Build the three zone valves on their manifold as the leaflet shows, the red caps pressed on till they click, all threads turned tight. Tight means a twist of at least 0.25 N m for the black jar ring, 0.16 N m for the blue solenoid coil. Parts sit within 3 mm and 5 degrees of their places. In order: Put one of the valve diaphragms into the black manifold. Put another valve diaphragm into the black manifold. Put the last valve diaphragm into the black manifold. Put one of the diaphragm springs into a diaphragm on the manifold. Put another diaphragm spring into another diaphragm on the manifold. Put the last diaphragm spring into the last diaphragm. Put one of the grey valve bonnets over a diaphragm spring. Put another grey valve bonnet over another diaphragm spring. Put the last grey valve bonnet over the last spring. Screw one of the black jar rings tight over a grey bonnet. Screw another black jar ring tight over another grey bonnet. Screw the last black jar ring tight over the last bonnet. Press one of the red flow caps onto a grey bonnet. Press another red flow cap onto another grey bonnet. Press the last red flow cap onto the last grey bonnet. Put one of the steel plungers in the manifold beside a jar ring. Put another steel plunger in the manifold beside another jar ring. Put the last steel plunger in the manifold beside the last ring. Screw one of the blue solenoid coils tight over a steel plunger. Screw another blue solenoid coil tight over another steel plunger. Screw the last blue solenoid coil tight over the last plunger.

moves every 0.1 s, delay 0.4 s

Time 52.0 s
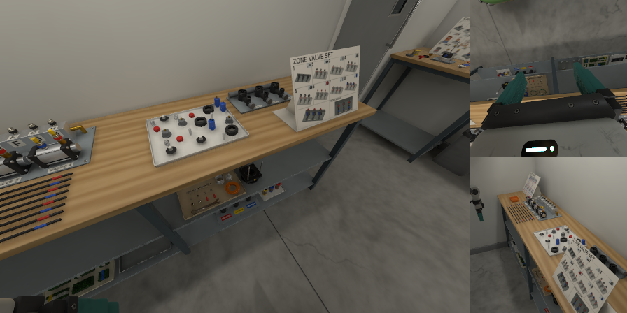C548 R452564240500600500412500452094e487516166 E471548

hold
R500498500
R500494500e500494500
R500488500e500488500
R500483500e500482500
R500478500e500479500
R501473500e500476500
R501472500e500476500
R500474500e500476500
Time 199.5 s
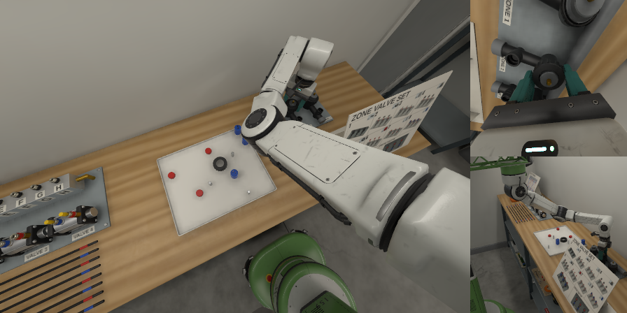C568 R561642367500600500416500555058e517580298 E472568

R500501500500556500500
R500501500500556500500
R500501500500556500500
R500501500500556500500e495487506
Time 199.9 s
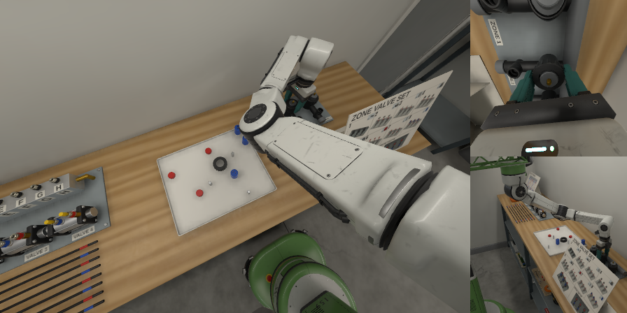C568 R561642367500600500453500588058e515577299 E472568

R500501500500556500500
R500501500500555500500
R500501500500555500500
R500501500500556500500
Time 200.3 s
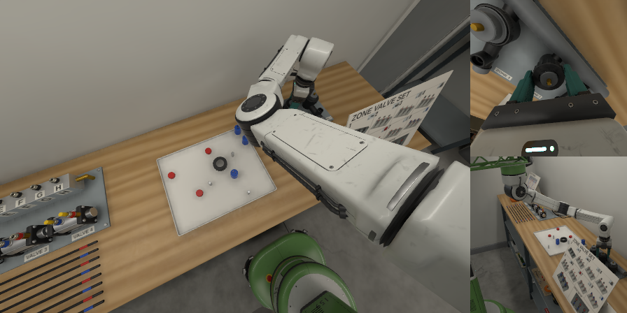C568 R561642367500600500530500595058e513573301 E472568

R500501500500556500500e499489507
R500501500500552501510
R500501500500533500500
R500500500500513500500
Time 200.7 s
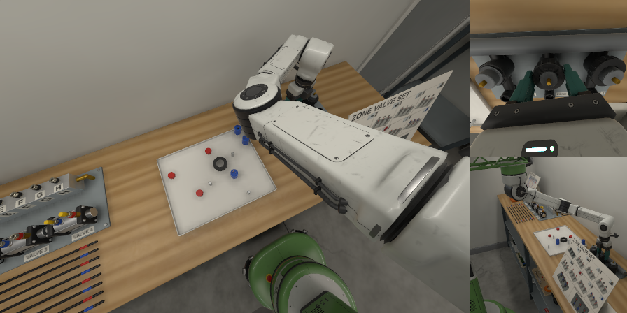C568 R561642367500600500589500545058e511569303 E472568

hold
hold
R500500500
hold
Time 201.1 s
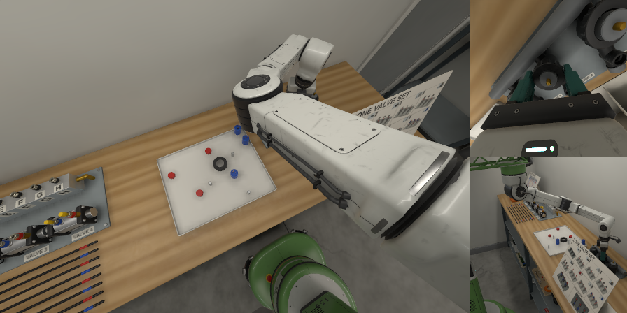C568 R561643367501600500598499479058e510565305 E472568

hold
hold
R500499500500477500500
R500499500500454500500
R500500500500443500500
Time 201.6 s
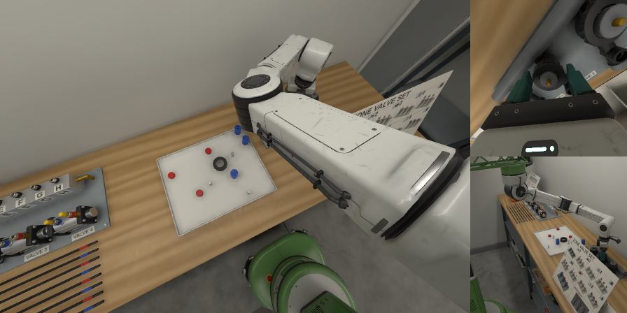C568 R561643367500600500597500478068e510565305 E472568

R500500499500443500500e503508497
R500500500500443500500
R500500500500442500500
R500500500500442500500
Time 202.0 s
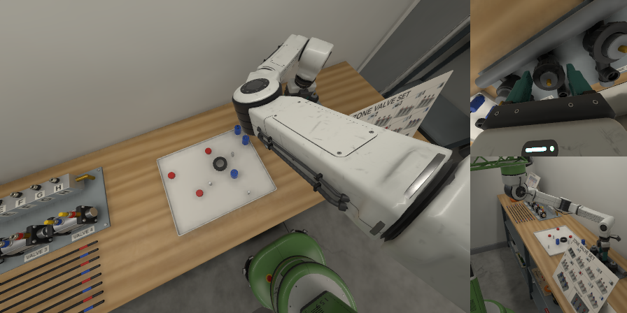C568 R561643368500600500598500519068e511567304 E472568

R500500499500442500500e503509496
R500500500500443500500
R500500500500443500500
R501499500500442500500
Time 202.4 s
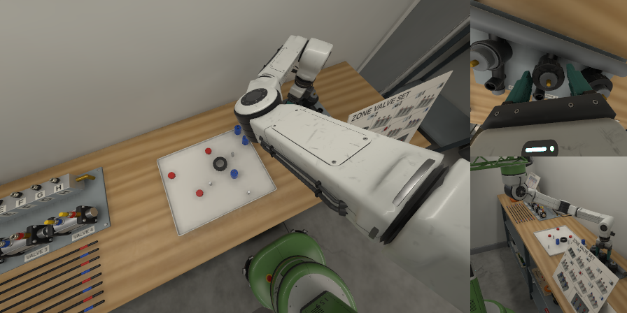C568 R561643368500600500552500586068e512571302 E472568

R501499499500442500500
R500500500500443500500e506510496
R500500500500443501500
R500500500500442501500
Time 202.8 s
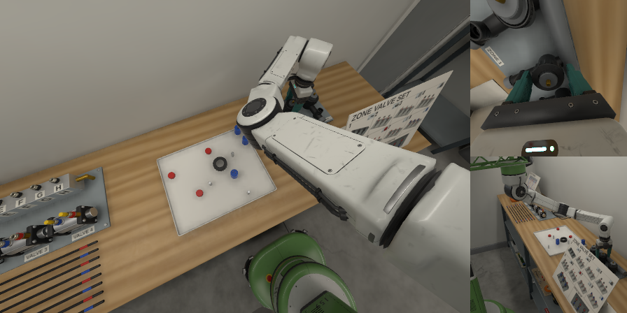C568 R561643368500600500472500596068e514576300 E472568

R501499500500442500500
R500500500500443500500e508511494
R500500500500443500500
R500500499500442500500
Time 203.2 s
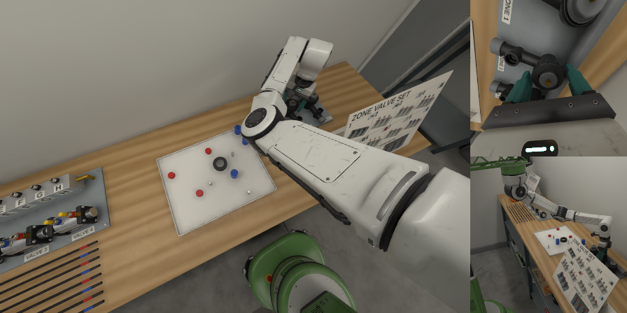C568 R561643367500600500410500544068e516580298 E472568

R500500499501442500500e509510494
R500499500501443500500
R500499500500443500500
R501500499500443500500
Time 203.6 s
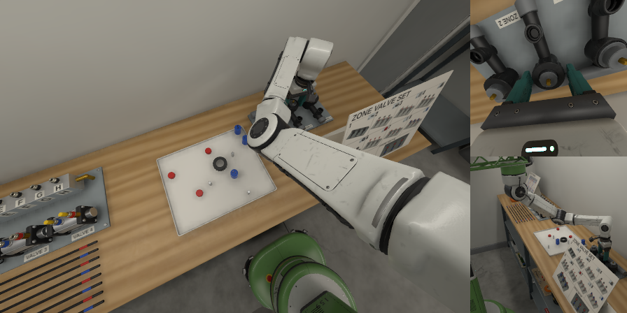C568 R561643368500600500404500473068e520585296 E472568

R500500500500442500500
R500500500500442500500e510508496
R500500500500443500500
R500499500501443501500
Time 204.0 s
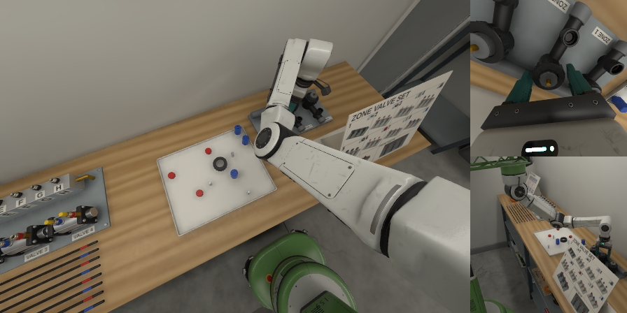C568 R561643367500600500465500406068e525590293 E472568

R501499500501446500500
R501500500500465500500
hold
hold
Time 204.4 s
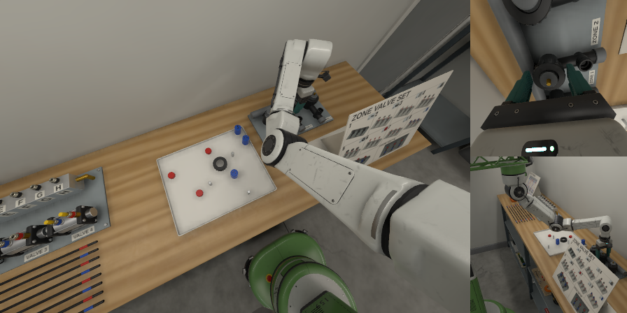C568 R561643367500600499546499411068e529593291 E472568

R500499500500500500460
R500499500500500500460
R500500500500500500460
R500500500
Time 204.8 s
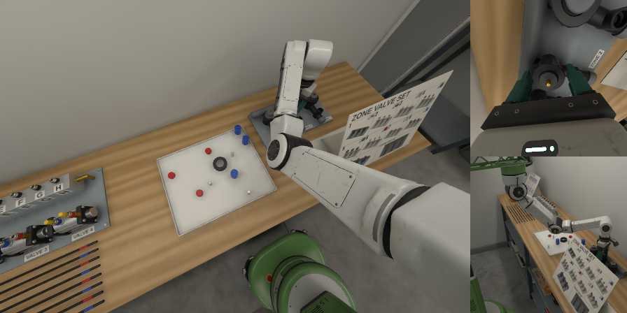C568 R561643367500600500578500437068e533596290 E472568

hold
R500499500500501500460
R500499500500501500490
R500499500501500500490
R500499500501500500490
R500499500500500500500
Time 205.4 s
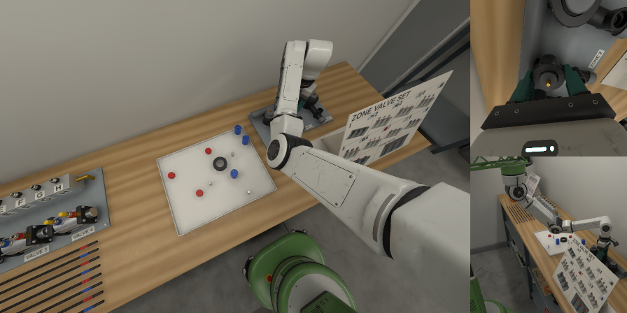C568 R561643367500600499578500437059e533596290 E472568

hold
hold
hold
hold
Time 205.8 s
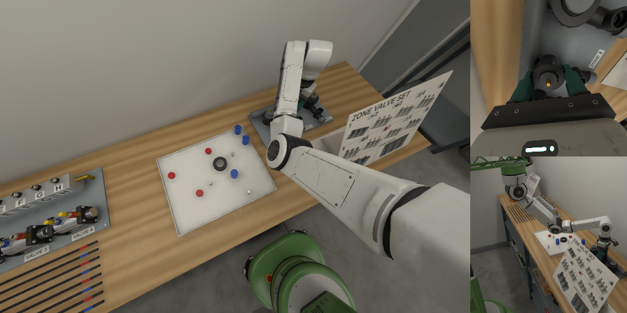C568 R561643367500600500578500437058e533596290 E472568

R500499500500523500500e492495503
R500500500500546500500
R499500500500557501500
R499500500500558500500
R499500500500558500500e486490506
R499500500500557501500
R499500501500557501500
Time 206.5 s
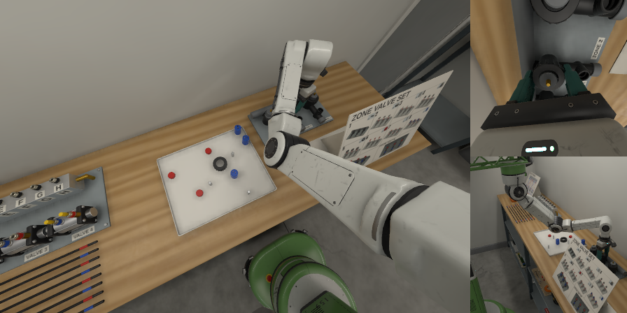C568 R561643367500600500554500416058e531594291 E472568

R499500501500558500500
R499500501500558500500e488488506
R499500501500557501500
R500500501500557501500
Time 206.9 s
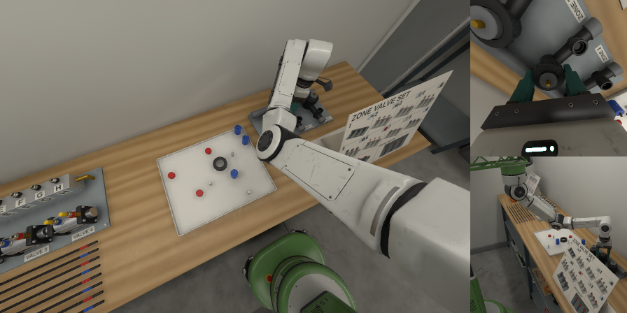C568 R561643367500600500474500403058e526591292 E472568

R500500501500558500500
R500500501500558500500e489486507
R500500501501558500500
R500500501501558500500
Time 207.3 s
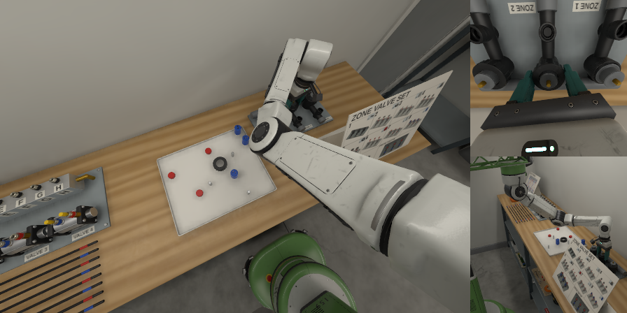C568 R561643367500600500411500454058e521586295 E472568

R500500501500558500500
R500500501500557500500
R500500501500557500500e493486507
R500500501500558500500
